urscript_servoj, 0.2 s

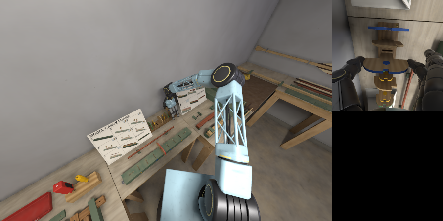R joints 5 60 43 89 -50 51 -171, 756 279 121, 1 0 -100, -70 -72 -1, 108, tips 0 -70 176, 30 99 175, 0 61 178, -30 99 175. Torso joints 653. Base. Camera 19 214 953, 66 9 -74, 13 -99 0
servoj([0.0935, 1.0511, 0.7480, 1.5453, -0.8646, 0.8913, -2.9767])
rq_move(75)
set_thumb([0.000, -0.070, 0.176])
set_index([0.030, 0.099, 0.175])
set_middle([0.000, 0.061, 0.178])
set_ring([-0.030, 0.099, 0.175])
set_torso([0.653])
set_base([0.000, 0.000, 0.0000])

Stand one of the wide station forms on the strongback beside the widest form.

servoj([0.1143, 0.9811, 0.7883, 1.5724, -0.8190, 0.9408, -2.9887])
rq_move(100)
set_thumb([0.000, -0.042, 0.175])
set_index([0.030, 0.097, 0.175])
set_middle([0.000, 0.020, 0.172])
set_ring([-0.030, 0.097, 0.175])
set_base([0.000, 0.000, -0.0003])
